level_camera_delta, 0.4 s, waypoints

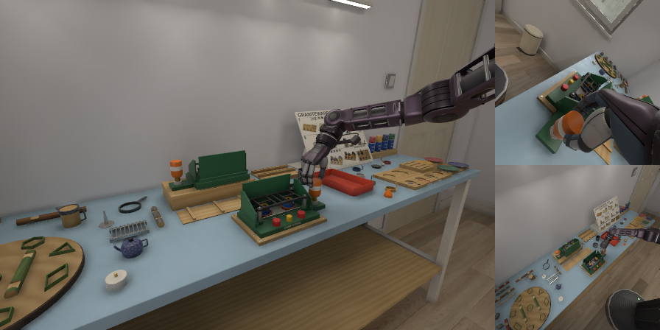R 209 268 699, 0 100 0, -83 1 -56, 33, tips 13 18 104, 20 64 105, 6 62 105, -8 34 55, -18 33 50. Base. Camera 355, 0 29 96, 100 1 0

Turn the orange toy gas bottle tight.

R501500498500593500483t502519495i499488498m500490497r500500497l500500497 B500500500
